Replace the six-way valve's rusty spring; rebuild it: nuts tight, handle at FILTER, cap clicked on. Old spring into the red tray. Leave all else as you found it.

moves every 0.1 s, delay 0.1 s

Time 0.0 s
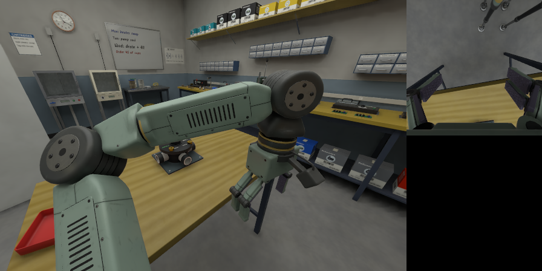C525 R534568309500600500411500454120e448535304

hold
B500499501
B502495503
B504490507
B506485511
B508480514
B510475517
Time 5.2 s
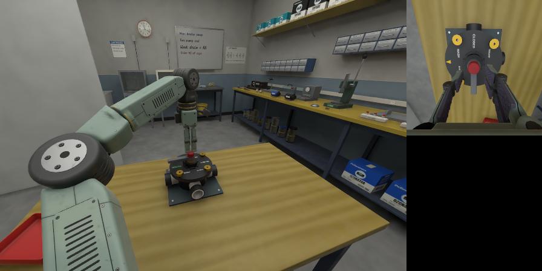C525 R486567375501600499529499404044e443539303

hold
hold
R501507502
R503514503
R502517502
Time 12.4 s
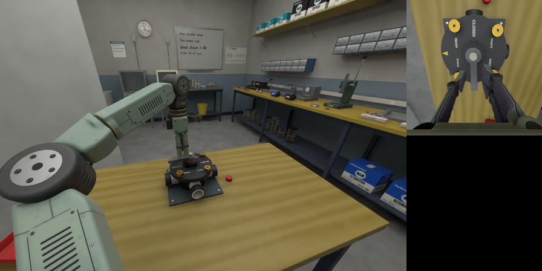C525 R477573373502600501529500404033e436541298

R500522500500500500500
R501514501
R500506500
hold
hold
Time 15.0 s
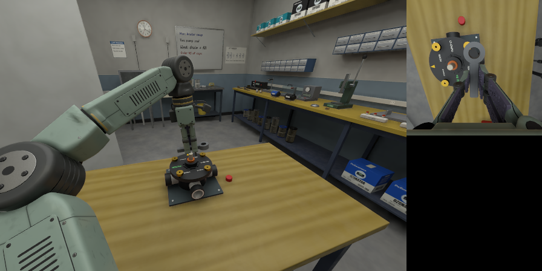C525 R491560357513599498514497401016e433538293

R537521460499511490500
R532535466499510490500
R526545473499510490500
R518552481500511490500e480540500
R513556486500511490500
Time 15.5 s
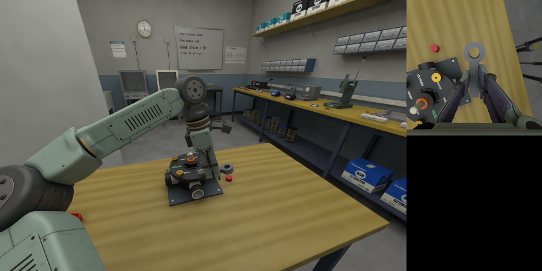C525 R508573338528596494495495400016e425549292

R509557491501510490500
R506556494501509491500
R504547497501507493500
R502535498501504496500
R500522499501502498500
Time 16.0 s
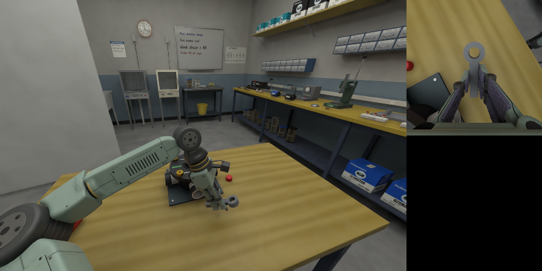C525 R513600334541591490478499402016e417572291

R500512500
R499504500
R500501500
hold
hold
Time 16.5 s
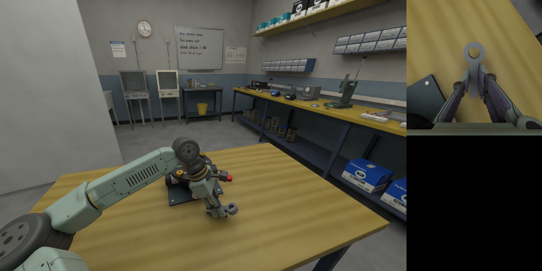C525 R513607333543590490476500403016e416577290

R500500500500500500517
hold
hold
hold
hold
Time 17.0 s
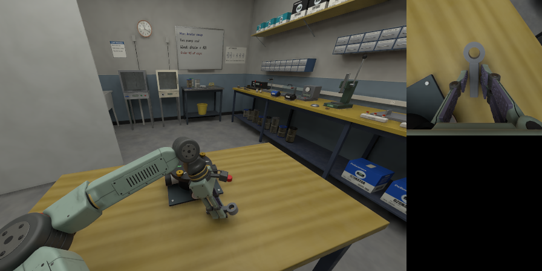C525 R513607333543590490476500403031e416577290

hold
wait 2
R494489502
R489475503500501501511
R490460504502503503500
R495450504505507506500
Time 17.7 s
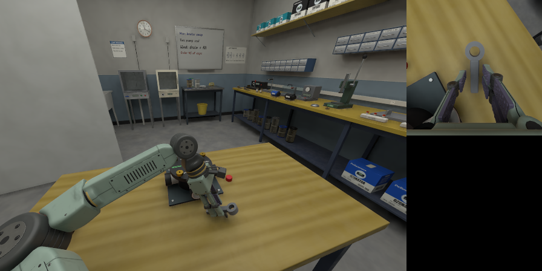C525 R511604334543590490476500403033e415575289

R495444508507510509500
R492445514507512510500
R487450525506512510500
R482459533505512510500
R477472542505512511500
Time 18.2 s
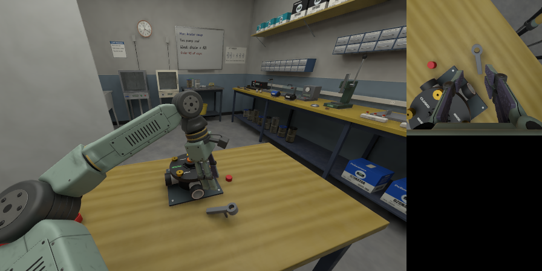C525 R506576340528596493460505409044e424556295

R474485549506512511500
R472496552505512511500
R471502553505512511500
R473511550504511511500
R476520544504510510500e514499512
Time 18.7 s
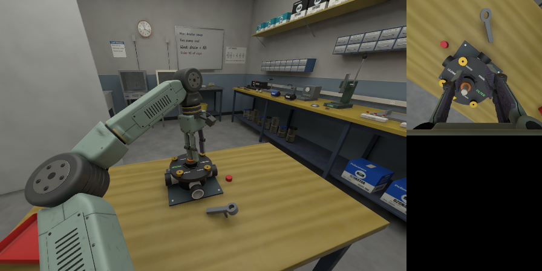C525 R493568364509600497440503420044e437549304

R485529527503506506500e503499503
R493533512e493502495
R498527502e491505495
R499517500
R500508500
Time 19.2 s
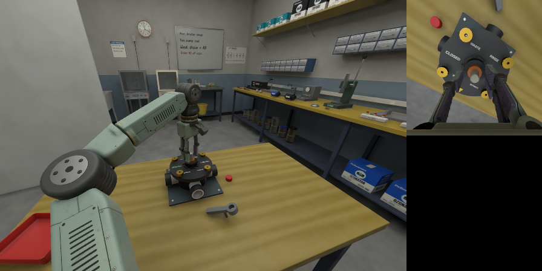C525 R487580376500600500433500426044e438550306

R500503500
hold
R500501500500500500477
hold
R500500500
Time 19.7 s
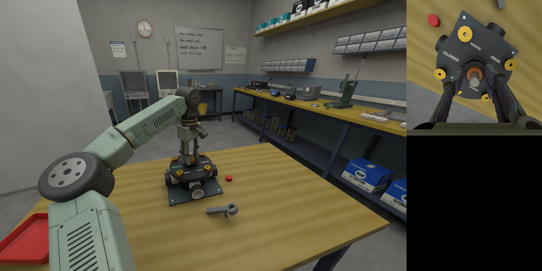C525 R487582376500600500433500426044e437551306

hold
hold
hold
hold
R500500500500500500492
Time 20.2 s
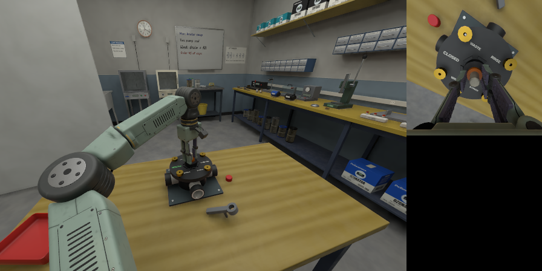C525 R487582376500600500433500426029e437551306

hold
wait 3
R500491500
R500481500
R500473500
R497471500500501500500
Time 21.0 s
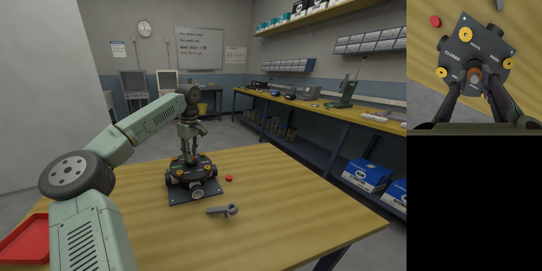C525 R487579376500600500433500426028e438549306

R484475496500503501500
R468481493500506500500
R454488489500509500500
R448496488500510500500
R446506487499511501500
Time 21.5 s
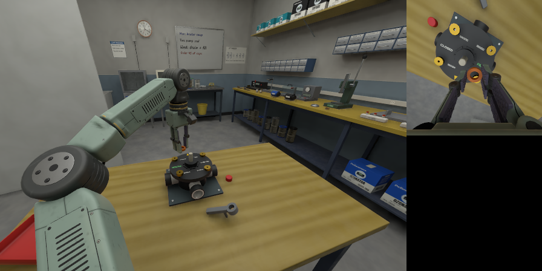C525 R476567373501600501427501431028e436545302

R450515488499511500500e473507473
R458529490500511500500e474508473
R467540492500511500500e475516477
R476551494500512500500e477524483
R484553496500511500500e483516485
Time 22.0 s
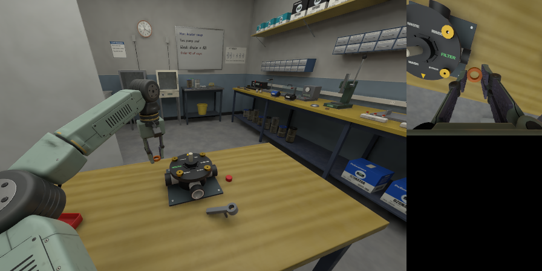C525 R452578368500600500415500447028e422551289

R490555497500511501500e486517487
R494551498500510500500e488521492
R497546499500509500500
R498534500500505500500
R500520500
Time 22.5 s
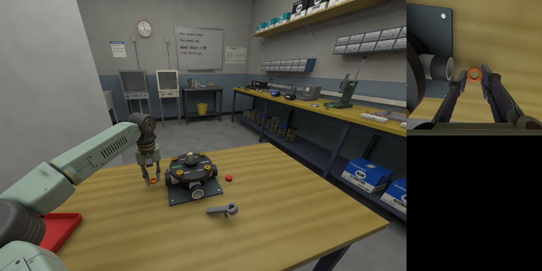C525 R447605366500600500407500464028e415561283

R500511500
R500504500
hold
hold
R500500500500501500516
hold
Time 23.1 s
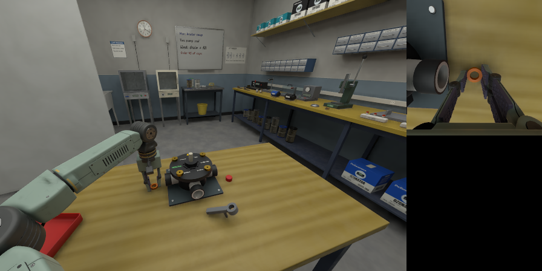C525 R446610366500600500406500465028e414564283

R500500500500500500500
hold
hold
hold
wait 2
R500493500
